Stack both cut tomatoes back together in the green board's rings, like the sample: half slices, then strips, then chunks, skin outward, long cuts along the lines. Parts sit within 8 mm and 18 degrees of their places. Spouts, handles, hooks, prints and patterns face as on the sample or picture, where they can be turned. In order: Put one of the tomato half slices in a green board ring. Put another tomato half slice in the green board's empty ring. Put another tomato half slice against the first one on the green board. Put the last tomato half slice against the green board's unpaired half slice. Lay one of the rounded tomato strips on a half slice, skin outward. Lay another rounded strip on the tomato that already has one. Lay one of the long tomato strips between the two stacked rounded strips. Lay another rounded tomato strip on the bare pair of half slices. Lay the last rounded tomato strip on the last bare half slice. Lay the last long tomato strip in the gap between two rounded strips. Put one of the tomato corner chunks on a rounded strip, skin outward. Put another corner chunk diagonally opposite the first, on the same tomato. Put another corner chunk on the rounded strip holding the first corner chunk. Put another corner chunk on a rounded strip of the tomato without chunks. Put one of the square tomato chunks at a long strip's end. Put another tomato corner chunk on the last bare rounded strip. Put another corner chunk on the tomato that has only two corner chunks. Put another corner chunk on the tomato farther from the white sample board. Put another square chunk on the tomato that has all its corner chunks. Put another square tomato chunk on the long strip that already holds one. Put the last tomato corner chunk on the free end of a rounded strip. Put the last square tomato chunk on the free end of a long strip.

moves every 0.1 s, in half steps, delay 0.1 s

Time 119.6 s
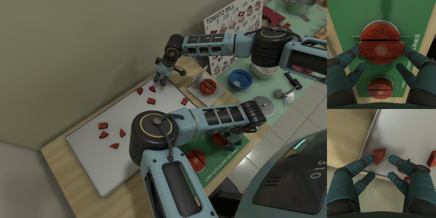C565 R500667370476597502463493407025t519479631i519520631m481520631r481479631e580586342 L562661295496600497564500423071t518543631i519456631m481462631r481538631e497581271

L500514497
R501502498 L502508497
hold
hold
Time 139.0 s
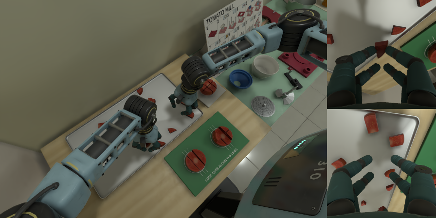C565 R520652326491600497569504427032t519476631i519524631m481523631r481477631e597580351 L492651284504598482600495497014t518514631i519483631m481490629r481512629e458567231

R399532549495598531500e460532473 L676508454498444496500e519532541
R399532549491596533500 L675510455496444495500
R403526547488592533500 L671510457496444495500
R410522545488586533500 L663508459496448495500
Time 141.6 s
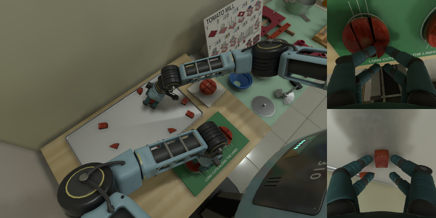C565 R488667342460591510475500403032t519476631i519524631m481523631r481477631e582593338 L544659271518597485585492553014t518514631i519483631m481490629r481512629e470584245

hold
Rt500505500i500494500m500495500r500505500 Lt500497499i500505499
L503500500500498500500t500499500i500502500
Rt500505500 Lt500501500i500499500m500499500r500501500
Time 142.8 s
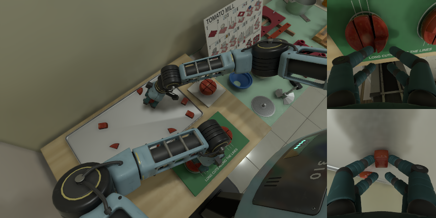C565 R487666342460591510475500403021t519482631i519518631m481514630r481486630e582593339 L544654272518597485584492554026t518521631i519478631m481480631r481519631e469582245

R530428483506472489500 L463478517498474503500r500501500
R557426470510446480500 L453486523495468504500
R579436457513424472500e536450542 L448494524495464504500
R599454447514404468500e540452540 L445496527495464504500
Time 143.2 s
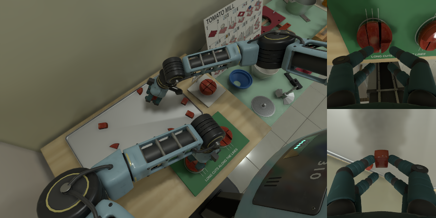C565 R491656340464593508488504401020t519482631i519518631m481513630r481487630e586588344 L539650274519597486576495564026t518521631i519479631m481480631r481520631e466579242

R611470440512392467500e542458534 L444500526495462504500
R617484440508384469500e544468528 L444502526496462505500
R620494439503382470500e541474523 L444506526496462505500
R620500439497380473500 L444514526495462504500
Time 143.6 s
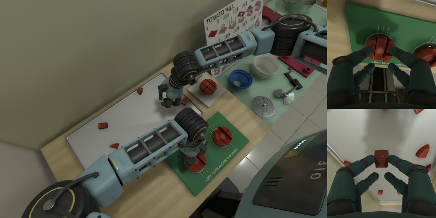C565 R508650331478598499544509411020t519482631i519518631m481513630r481487630e593581350 L529650279520597487561498579026t518521631i519479631m481480631r481521631e463578237

R621504438492380477500 L444520526495462504500
R619506436487380480500 L444528526495462504500
R619508436482380484500 L444532526495462504500
R618510438477380488500 L444536526495464504500
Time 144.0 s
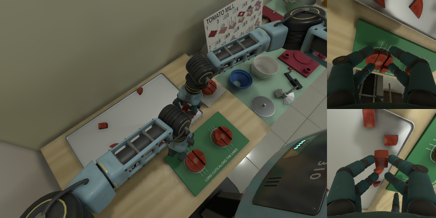C565 R528650321495599488591499458020t519482631i519518631m481513630r481487630e601578353 L520653283521597488542502591026t518521631i519479631m481480631r481521631e461578233

R618512438471382489500 L444534526495464504500
R615512438468386493500 L447530525495464504500
R607510442465392497500 L451524523495466504500
R593506452467410498500 L459516519498472503500e500498503
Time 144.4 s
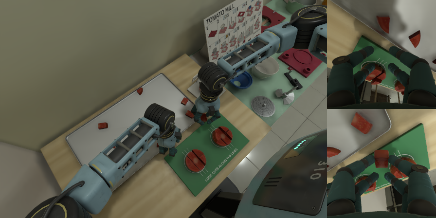C565 R547652311513597477597492523020t519482631i519518631m481513630r481487630e607579354 L510658288522597489523506597026t518521631i519479631m481480631r481521631e461580232

R573502462471432499500 L467508515498478503500
R546500474481458499500 L478502509
hold
R509500494496492499500
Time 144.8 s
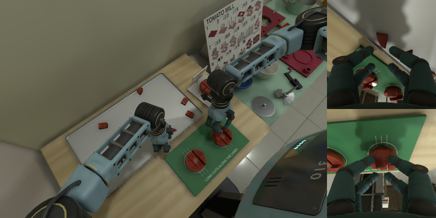C565 R559653304524592470580498560020t519482631i519518631m481513630r481487630e612579354 L505660291522597490510508599026t518521631i519479631m481480631r481521631e461579232

hold
hold
hold
R501512498 L501514498t500499500i500501500
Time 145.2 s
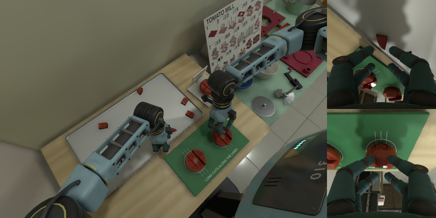C565 R561653304526591469576500565020t519482631i519518631m481513630r481487630e612580354 L504660291522597491508508599026t518521631i519479631m481480631r481521631e461579232

R501526498 L502530497501500498500
R501532498 L502538497
R501528498 L501534498
R501520498 L501524498502500501500
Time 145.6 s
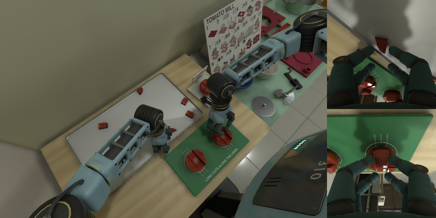C565 R561656304526591469576500565020t519482631i519518631m481513630r481487630e612581353 L504664291522597491508508599024t518520631i519479631m481480631r481521631e462581232

R502514497 L501516498
hold
hold
hold
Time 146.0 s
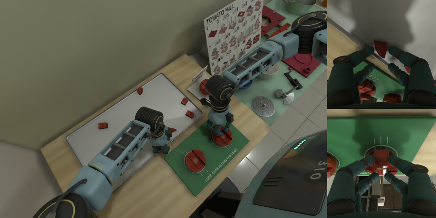C565 R561659303526591469576500565020t519482631i519518631m481513630r481487630e611582353 L504668291522597491508507599024t518520631i519480631m481480631r481521631e463583232

hold
R500500500500498500500t500502499i500497499 Lt500495500i500505500m500504500r500496500
Rt501500500i500499500
Rt500498500i500502500m500502500r500498500 Li500505500m500504500r500496500
R500498500t500496500i500504500m500505500r500495500 Lt500495500i500505500m500504500r500496500
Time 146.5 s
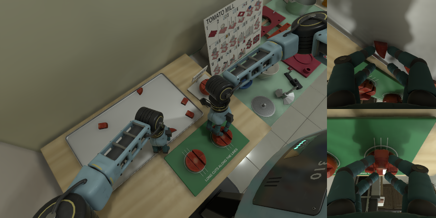C565 R561659304526591469576500565021t519482631i519519631m481513630r481487630e611582353 L504668291522597491508507599018t518517631i519482631m481482631r481519631e463583232

R494498505t500496500i500504500 Lt500501500i500501500m500504500r500496500
R488498516m500505500r500495500 Lt500501500m500504500r500496500
R488498526t500499500i500501500m500504501r500496501 Lt500498499i500504499m500501500r500499500
R495498534m500504501r500496501 Lt500494499i500507498m500502499r500497499
